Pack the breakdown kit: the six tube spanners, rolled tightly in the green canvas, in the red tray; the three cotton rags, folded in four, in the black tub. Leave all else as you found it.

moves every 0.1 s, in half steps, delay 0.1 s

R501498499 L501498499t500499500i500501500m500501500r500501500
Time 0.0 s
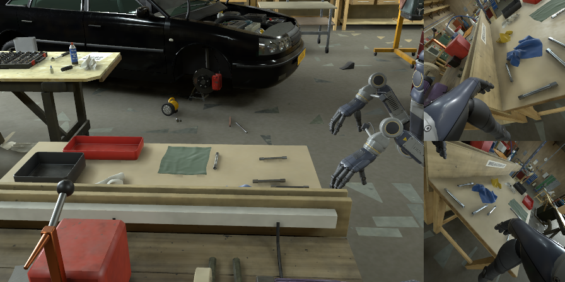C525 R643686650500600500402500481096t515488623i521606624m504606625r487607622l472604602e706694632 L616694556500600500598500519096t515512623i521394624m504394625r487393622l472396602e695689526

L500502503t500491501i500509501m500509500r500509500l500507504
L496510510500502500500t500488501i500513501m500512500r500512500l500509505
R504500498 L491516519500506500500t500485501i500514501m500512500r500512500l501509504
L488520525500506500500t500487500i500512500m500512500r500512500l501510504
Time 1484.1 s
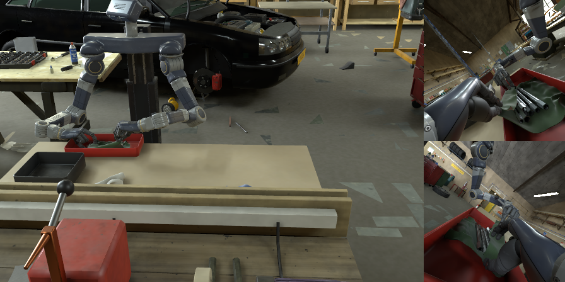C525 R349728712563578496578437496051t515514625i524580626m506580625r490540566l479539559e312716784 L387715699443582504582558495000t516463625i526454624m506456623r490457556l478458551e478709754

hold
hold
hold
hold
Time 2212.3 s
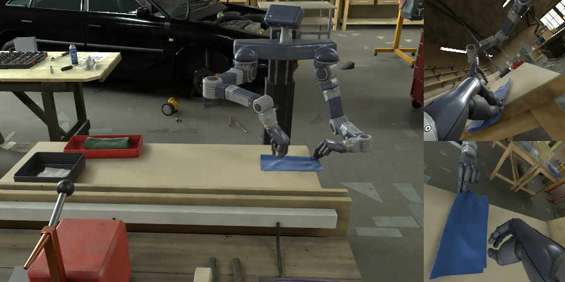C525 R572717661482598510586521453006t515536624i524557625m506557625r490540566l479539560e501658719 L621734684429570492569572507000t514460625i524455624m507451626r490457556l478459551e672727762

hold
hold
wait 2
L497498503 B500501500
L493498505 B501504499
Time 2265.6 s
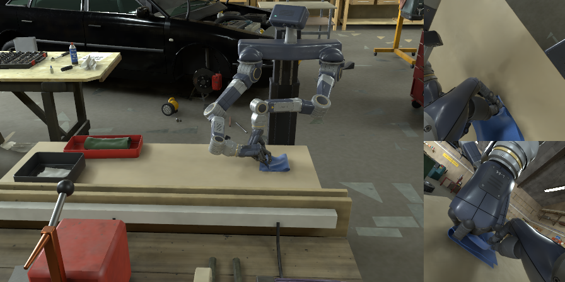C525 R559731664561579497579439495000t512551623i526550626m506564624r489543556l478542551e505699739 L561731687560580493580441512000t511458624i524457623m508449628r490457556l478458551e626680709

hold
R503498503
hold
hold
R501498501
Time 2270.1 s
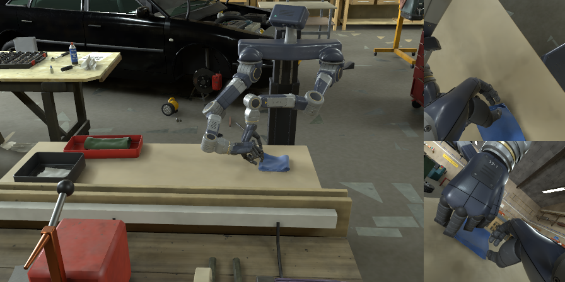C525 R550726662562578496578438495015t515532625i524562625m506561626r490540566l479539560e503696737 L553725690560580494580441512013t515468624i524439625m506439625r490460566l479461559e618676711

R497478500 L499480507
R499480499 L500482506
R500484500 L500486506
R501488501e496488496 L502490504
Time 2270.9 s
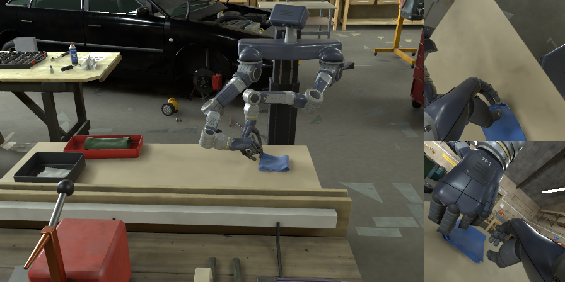C525 R549721661562578496578438495015t515532625i524562625m506561626r490540566l479539560e502693736 L553721691560580493580441512014t515468624i524439625m506439625r490460566l478461560e617674711

R511492500500500511500t500490500i500510500m500510500 L528474517503492514500
R517488499501500517500 L543464524504488520500
R523488499501500520500 L553458528505484524500e578524474
R526488502499500518500 L560462526504484525500
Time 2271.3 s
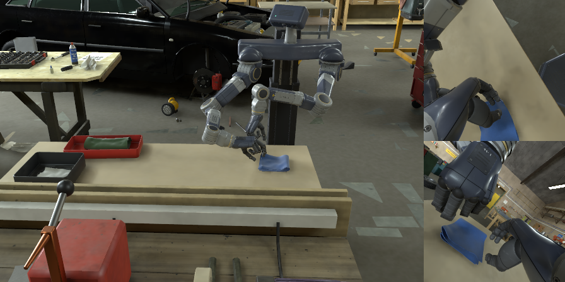C525 R552720661553585497585447495033t515523625i524571625m506571626r490540566l479539560e500691736 L560714695548588500586453518014t515468624i524439625m506439625r490460566l478461560e632679706

R527490506501500517500 L567470524501486525500
R529492507501502517500 L572478523498486526500
R531494507499502516500 L577482520497486527500
R533494509501500514500 L580486519497486527500
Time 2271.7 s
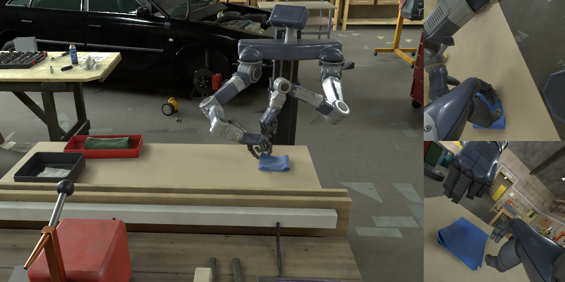C525 R557718661542591497591458494034t515522625i524571625m506571626r490540566l479539560e499689736 L575709700528596503592472528014t515468624i524439625m506439625r490460566l478461560e652689706

R536494511501498514500e498484490 L581486518498486526500e595552533
R537496513501500514500e498482490 L583488514498486526500e591552543
R539498514499500516500 L583492511498486526500e586556557
R543500515501500517500 L582496502494488524500e579556568
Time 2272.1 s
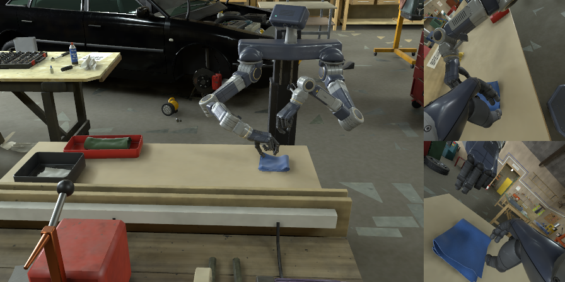C525 R565718664531595498595469495034t515522625i524571625m506571626r490540566l479539560e498686734 L592707703508600503592492538014t515468624i524439625m506439625r490460566l478461560e672701716

R546502518501500520500 L583498495492488520500e571552576
R547504519501500520500 L585500491491488519500
R548506522501500520500 L584502488489488517500
R545508522501500523500 L584504485489488517500
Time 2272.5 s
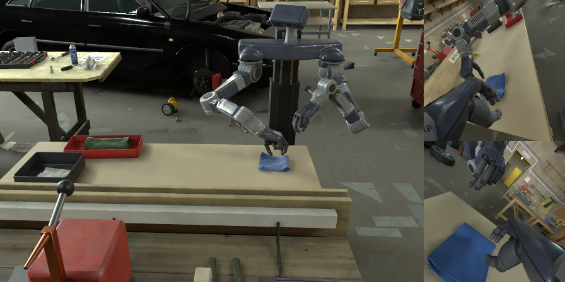C525 R574720668516599499599484494034t515522625i524571625m506571626r490540566l479539560e500682731 L609707700492600495588509547014t515468624i524439625m506439625r490460566l478461560e685714736

R543510521501500523500 L580504484491488519500
R543518521501500520500 L574506484491488516500
R542526522501500520500e520482475 L567506483491490513500
R531526520501500517500e516484480 L550506487493492510500
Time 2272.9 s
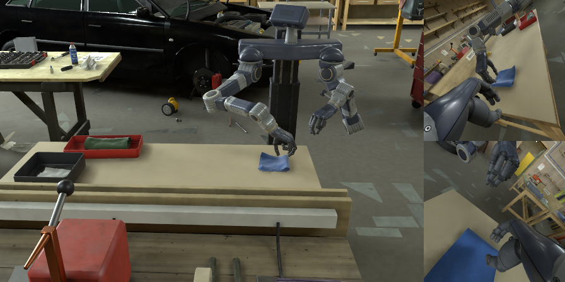C525 R583724672500600500600500495034t515522625i524571625m506571626r490540566l479539560e504677725 L625708696480597486581524553014t515468624i524439625m506439625r490460566l478461560e685723756

R518522513500500511500e512492487 L532506492497494506500
R509512508 L515502495499496501500
hold
hold
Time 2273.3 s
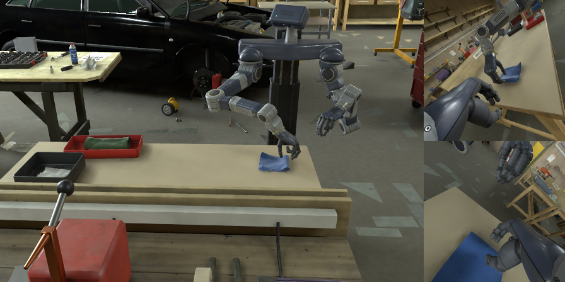C525 R585727674495600500600505494034t515522625i524571625m506571626r490540566l479539560e505676724 L630708694477596484579528555014t515468624i524439625m506439625r490460566l478461560e684725760

hold
L500500503
hold
R499500501
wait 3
R499504501499502501500
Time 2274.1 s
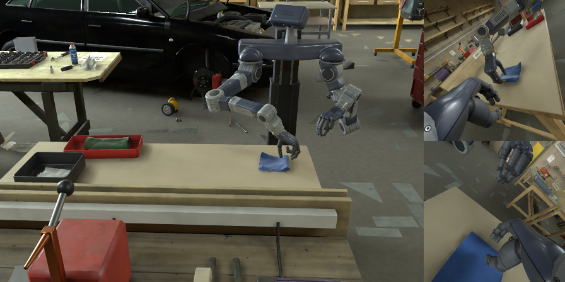C525 R585727674495600500600505495034t515522625i524571625m506571626r490540566l479539560e505676724 L630709694478596484579527555014t515468624i524439625m506439625r490460566l478461560e684725760

R500510500
R501514501501504501500
R501518501
R500518500500504500500
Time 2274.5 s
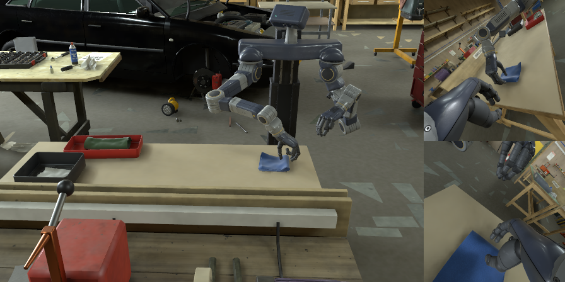C525 R585730673494600501599506492034t515522625i524571625m506571626r490540566l479539560e505678724 L630709694478596484579527555014t515468624i524439625m506439625r490460566l478461560e684725760

R499516501
R500512503499502501500
R501508501
R501504501
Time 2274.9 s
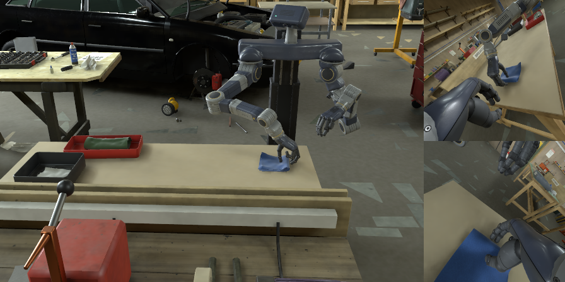C525 R585733673493600500599507490034t515522625i524571625m506571626r490540566l479539560e506679724 L630709694478596484579527555014t515468624i524439625m506439625r490460566l478461560e684725760

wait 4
R500500503
hold
R499502501
R499502501
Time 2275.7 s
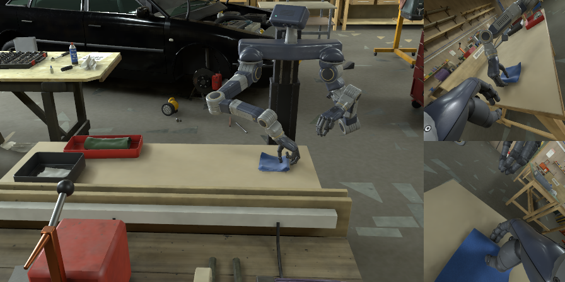C525 R585734673493600500599507490034t515522625i524571625m506571626r490540566l479539560e506680724 L630709694478596484579527555014t515468624i524439625m506439625r490460566l478461560e684725760

R499502501
R500502503
hold
Rm500501500
Ri500501500
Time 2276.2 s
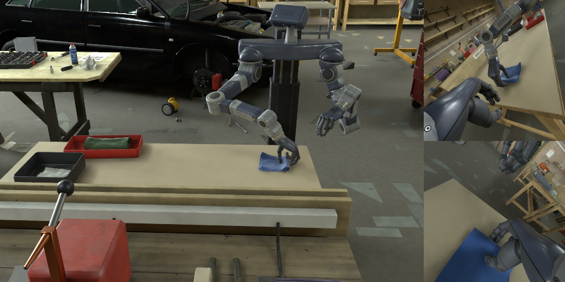C525 R585734673493600500599507490034t515522625i523571625m506572625r490540566l479539560e506680725 L630709694478596484579527555014t515468624i524439625m506439625r490460566l478461560e684725760

hold
R499500501t500506500i500495500m500495500
R496500502i500496500
R493500502t500506500i500495500m500495500
R492500503t500506500i500495500m500495500
R492500503t500505500i500495500m500495500
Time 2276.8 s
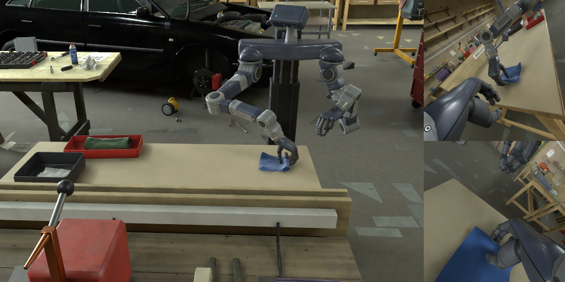C525 R584734673493600500599507490022t515529625i524566625m506566626r490540566l479539560e505680725 L630709695478596484579527555014t515468624i524439625m506439625r490460566l478461560e684725760

R493500502t500505500i500495500m500495500
R494500503t500505500i500495500m500494500
R493500502t500505500i500495500m500494500
R493500502t500506500i500494500m500494500
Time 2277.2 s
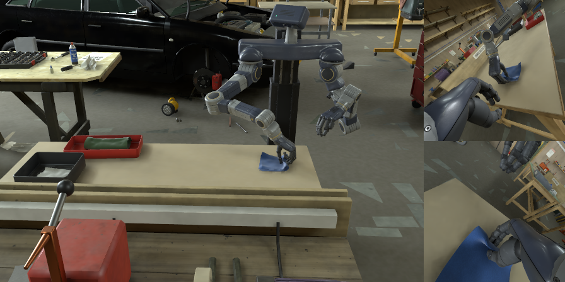C525 R583734674493600500599507491011t515534625i524560626m506559626r490540566l479539560e504680726 L630709695478596484579527555014t515468624i524439625m506439625r490460566l478461560e684725760

R493502502t500507499i500494499m500493499
R492502503t500507499i500493499m500493499
R492500503t500503499i500493499m500492499
R493500502i499494500m500492499
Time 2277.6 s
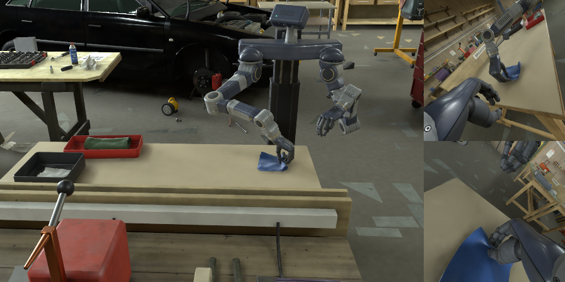C525 R581734674493600500599507491003t514536625i525555626m507555627r490540566l479539560e503680727 L630709695478596484579527555014t515468624i524439625m506439625r490460566l478461560e684725760

R496502502i499494499m500497498
Ri499493498
Rt502514496i498494497m499492496r500500499l500500499
R499500501t503523492i497491496m498487494r500500497l500500497
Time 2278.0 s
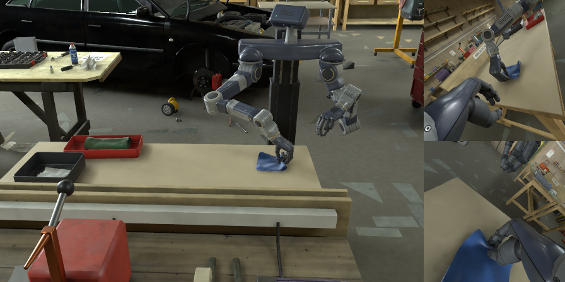C525 R581734674493600500599507491002t514535625i524551626m507553626r490540566l479539560e503680727 L630709695478596484579527555014t515468624i524439625m506439625r490460566l478461560e684725760

Rt504530487i496488494m498484492l501500497
Rt504529488r500500497
Rr500500497l501501498
Rl501500498
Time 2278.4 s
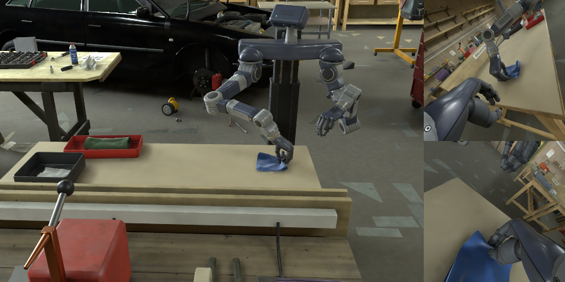C525 R581734674493600500599507490000t513536625i524551625m505553626r490540562l479539556e503680727 L630709695478596484579527555014t515468624i524439625m506439625r490460566l478461560e684725760

Rr500500497l500500498
Rl500500498
R499498501r500501497l500500498
R499492501501500501500l500501498
R499484501502500504500r500501498l500501498
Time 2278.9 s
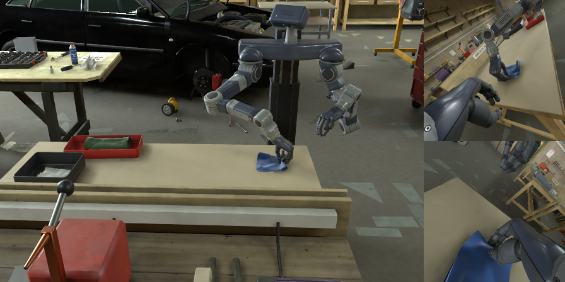C525 R581734674493600500599507490000t513536625i524551625m505553627r490541558l479540553e503680727 L630709694478596484579527555014t515468624i524439625m506439625r490460566l478461560e684725760

R499476501r500501498
R496472502500500506500l500501499
R492472503r500501499
R490474502500500506500r500502499
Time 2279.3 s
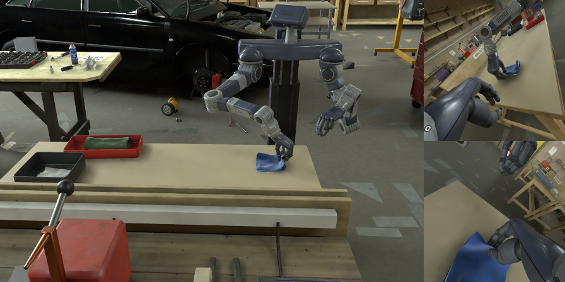C525 R580729674489599501599511491000t513536625i524550625m505553627r490542556l478541551e503676725 L630709694478596484579527555014t515468624i524439625m506439625r490460566l478461560e684725760

R489474503500500506500
R489474503502500504500
R487474502502500504500
R487476502e496474496
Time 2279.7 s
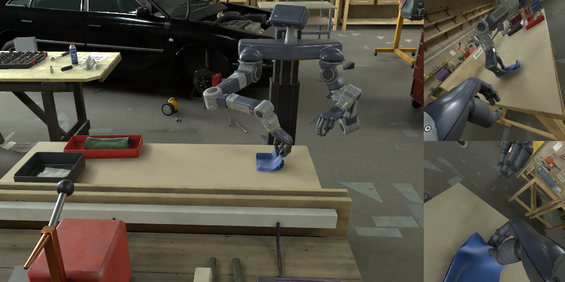C525 R577723674486599502599514491000t513536625i524550625m505553627r490543556l478541551e502673725 L630709694478596484579527555014t515468624i524439625m506439625r490460566l478461560e684725760

R490478502499500504500e497480497
R492482503e499488499
R494486503500500503500
R496490502
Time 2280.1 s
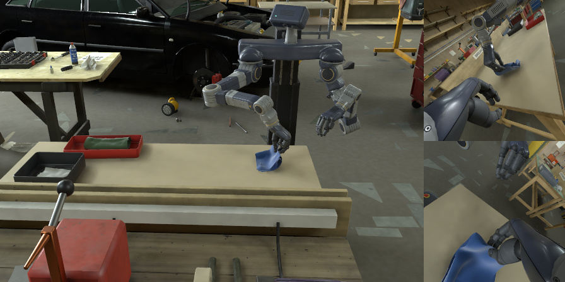C525 R575719674483599502598517490000t513536625i524550625m505553627r490543556l478541551e501669725 L630708694478596484579527555014t515468624i524439625m506439625r490460566l478461560e684725760

hold
hold
hold
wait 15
R493490502
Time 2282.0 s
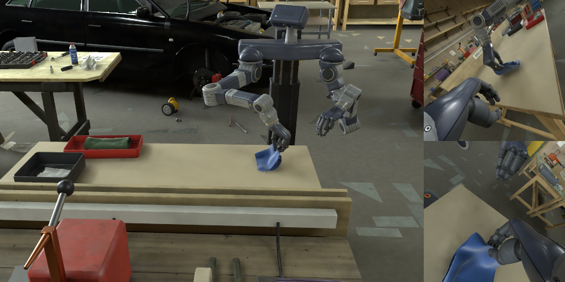C525 R574718674483599502598517490000t513536625i524550625m505553627r490543556l478541551e501669725 L630709694478596484579527555014t515468624i524439625m506439625r490460566l478461560e684725760

R486478503499502499500
R479468505500502497500
R473462505500502497500
R473458502500504497500
